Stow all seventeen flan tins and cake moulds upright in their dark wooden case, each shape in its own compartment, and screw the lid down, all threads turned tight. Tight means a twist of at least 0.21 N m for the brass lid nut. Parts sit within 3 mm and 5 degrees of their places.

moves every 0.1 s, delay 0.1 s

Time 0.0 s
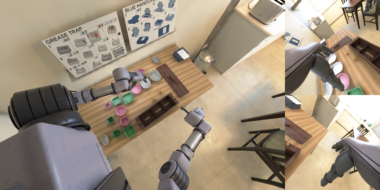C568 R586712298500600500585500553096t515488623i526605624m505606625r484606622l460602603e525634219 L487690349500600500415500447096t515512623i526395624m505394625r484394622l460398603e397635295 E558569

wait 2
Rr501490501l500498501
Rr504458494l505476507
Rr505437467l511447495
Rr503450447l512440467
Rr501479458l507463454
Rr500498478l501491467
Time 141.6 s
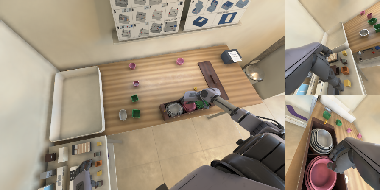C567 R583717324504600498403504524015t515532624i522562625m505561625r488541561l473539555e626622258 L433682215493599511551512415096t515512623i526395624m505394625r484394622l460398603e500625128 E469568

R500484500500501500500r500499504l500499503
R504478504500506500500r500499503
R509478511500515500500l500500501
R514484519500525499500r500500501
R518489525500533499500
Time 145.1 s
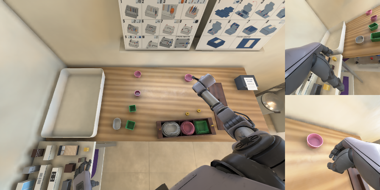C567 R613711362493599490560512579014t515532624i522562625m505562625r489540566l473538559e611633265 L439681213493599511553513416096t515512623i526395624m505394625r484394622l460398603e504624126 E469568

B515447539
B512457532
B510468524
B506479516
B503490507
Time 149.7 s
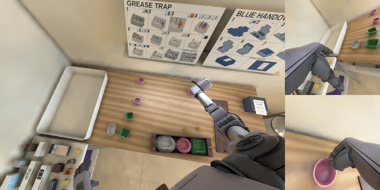C567 R612724359492599491562512578000t515540623i521553625m505551625r489540564l473538558e600639270 L434683215493599511551512415096t515512623i526395624m505394625r484394622l460398603e500626129 E469568

R500490500500495500500m500489494r500500497l500500498
R499480499500489500500r500500497l500500498
R497471495500481500500r500500497l500500498
R494467491500475500500
R490469485500469501500r500501497l500501498
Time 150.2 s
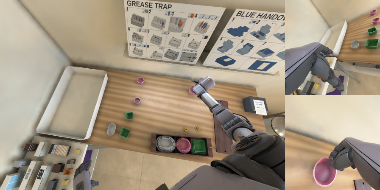C567 R611717359494599490550512586000t515541623i521553625m505551625r489540560l473538554e608636266 L434683215494599511551512415096t515512623i526395624m505394625r484394622l460398603e500626128 E469568

R486475481500465501500
R483482478499462501500
R482488476499462501500r500501499l500501498
R482492475500461501500
R482496475500462501500
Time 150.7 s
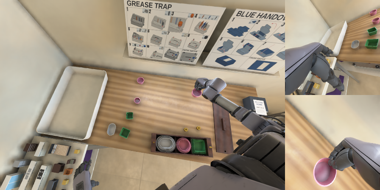C567 R604705349502599488490512599000t515541623i521553625m505551625r488541556l473539552e629620259 L434683215494599511551512415096t515512623i526395624m505394625r484394622l460398603e500626128 E469568

R481498473499463501500
R480499472499465501500
R479499470499468501500
R479500471499473501500
R483500475499480501500
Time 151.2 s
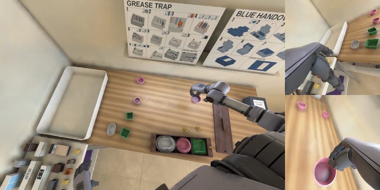C567 R594704334508599491433512573000t515541623i521553625m505551625r488542556l472539551e636609260 L434683215494599511551512415096t515512623i526395624m505394625r484394622l460398603e500626129 E469568

R488500482500487501500
R494499491500493501500
hold
hold
hold
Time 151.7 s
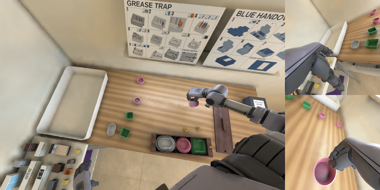C567 R589704326509599493418511556000t515541623i521553625m505551625r488542556l472539551e638606259 L434683215493599511551512415096t515512623i526395624m505394625r484394622l460398603e500626129 E469568

B499501500
B496505500
B489513500
B481522500
B474531501
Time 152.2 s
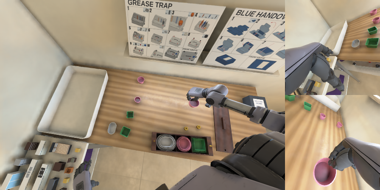C567 R588703320509599493418511556000t515541623i521553625m505551625r488542556l472539551e636606253 L432683210493599511551512415096t515512623i526395624m505394625r484394622l460398603e499626122 E469568

B467539501
B463545501
B459549500
R499501499 B457551501
B457551501
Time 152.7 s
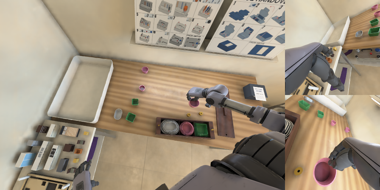C568 R586699320509599493418511556000t515541623i521553625m505551625r488542556l472539551e636601257 L431678209493599510552512415096t515512623i526395624m505394625r484394622l460398603e499622126 E469568

B457550501
B460547501
B464542501
B470536500
B477527500
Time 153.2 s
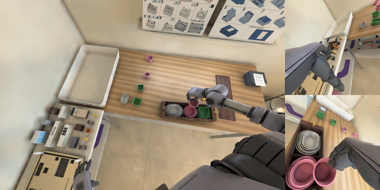C567 R586703324509599493418511556000t515541623i521553625m505551625r488542556l472539551e636605260 L431682214493599510551512415096t515512623i526395624m505394625r484394622l460398603e499625130 E469568

B485518500
B493509500
hold
hold
hold
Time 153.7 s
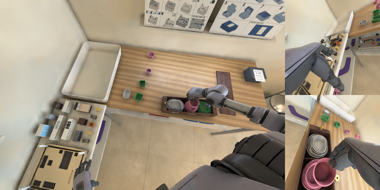C567 R589705328509599493418511556000t515541623i521553625m505551625r488542556l472539551e639607262 L435684216493599511552513416096t515512623i526395624m505394625r484394622l460398603e502627129 E469568

hold
hold
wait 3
Rt501522490r500501500l500501500
hold
hold
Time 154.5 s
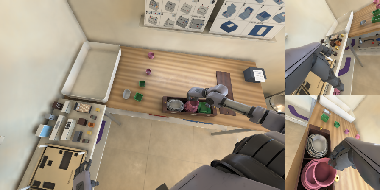C567 R589705328509599493418511556000t515541623i521553625m505551625r488542556l472540551e639607262 L435684216493599511552512416096t515512623i526395624m505394625r484394622l460398603e502627129 E469568

R501505497501500503500
R503511494503500505500
R504516493504500505500
R503518495503500504500
R501518498
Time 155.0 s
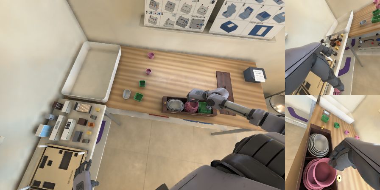C567 R590709326504600496417505556000t515541623i521553625m505551625r488543556l472540551e638609259 L435684216493599510552512416096t515512623i526395624m505394625r484394622l460398603e502627129 E469568

R501518499501500501500
R500515499
R500511500
hold
hold
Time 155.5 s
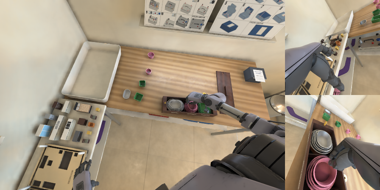C567 R590717326501600498417502556000t515541623i521553625m505551625r488543556l472540551e633618255 L435684216493599510552512416096t515512623i526395624m505394625r484394622l460398603e503627130 E469568

hold
hold
R500500500
hold
hold
R500500501
Rt503522490i499487494
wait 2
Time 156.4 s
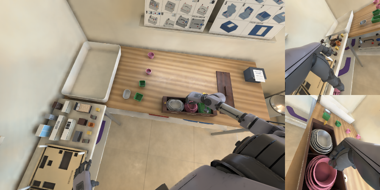C567 R590717326501600498417502556000t515541623i521553625m505551625r488543556l472540551e633618255 L435684216493599511552512416096t515512623i526395624m505394625r484394622l460398603e502627129 E469568

Rt501511496i499494498m500495498
Rt499500500i500501500m500499500
Rt500499500m500501500
hold
Rt500500499i500501500m500501499
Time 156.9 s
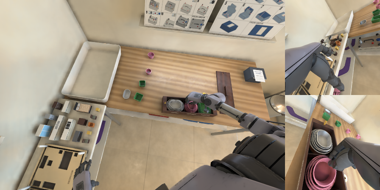C567 R590717326501600498417502556000t515539624i521554625m505552625r488543556l472540551e633618255 L435684216493599510552512416096t515512623i526395624m505394625r484394622l460398603e502627129 E469568

Rm500501500
Rt500496500i500505500m500505500
Rt500493500i501506500m500508500r500498505l500499504
Rt500494501r500499505l501497505
Rt500497500r500499505l501498506
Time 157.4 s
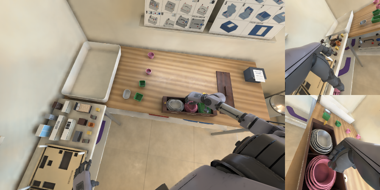C567 R590717326501600498417502556011t515534624i522560625m505559625r488541559l472539553e633618255 L435684216493599510552512416096t515512623i526395624m505394625r484394622l460398603e502627129 E469568

R500494500t500500501r500499505l500499504
R499482500r500499505l500500503
R490474502500499500500l500500502
R474473505
R456478507499498499500
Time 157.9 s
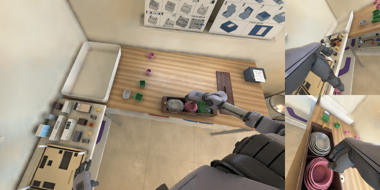C567 R588709327502600498417502555013t515533625i522561625m505561625r489540566l473538559e637612257 L435684216494599511552512416096t515512623i526395624m505394625r484394622l460398603e502627129 E469568

R444486509499498499500
R437492511500497499500
R435496512500497499500
R434498512499497498500
R432499512499496498500
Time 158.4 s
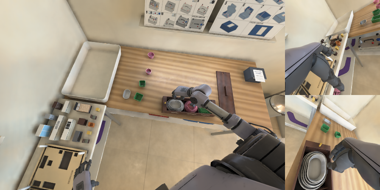C567 R557704332504600497414505551013t515533625i522561625m505561625r489540566l473538559e611639253 L435684216493599510552512416096t515512623i526395624m505394625r484394622l460398603e503627130 E469568

R434499512499495498500
R434500512499495498500
R434500512500496498500
R433500511500496498500
R433500511500496498500
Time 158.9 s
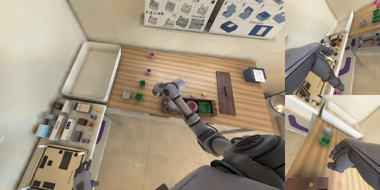C567 R522704337507600496411508544013t515533625i522561625m505561625r489540566l473538559e568652258 L435684216493599510552512416096t515512623i526395624m505394625r484394622l460398603e503627130 E469568

R436503511500497498500
R437508511500497498500
R442515510
R458519508500498499500
R475522504
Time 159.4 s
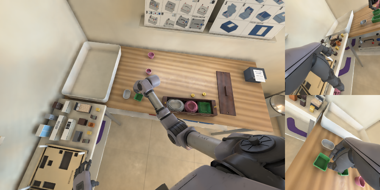C567 R490708343511599495409512539013t515533625i522561625m505561625r489540566l473538559e539646266 L435684216493599510552513416096t515512623i526395624m505394625r484394622l460398603e503627130 E469568

R490518502
R498511500
hold
R500501501
hold
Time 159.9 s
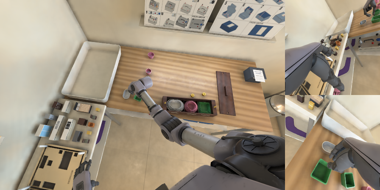C567 R485714343511599495409512539013t515533625i522561625m505561625r489540566l473538559e536645268 L435684216493599510552512416096t515512623i526395624m505394625r484394622l460398603e502627130 E469568

hold
hold
R500507500
R500514500
R501519500
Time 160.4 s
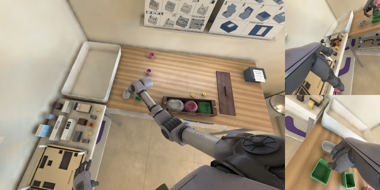C567 R485717344511599495409512539013t515533625i522561625m505561625r489540566l473538559e536645269 L435684216493599510552512416096t515512623i526395624m505394625r484394622l460398603e502627129 E469568

R500519500
R500518500
R500513500
R500506500
hold
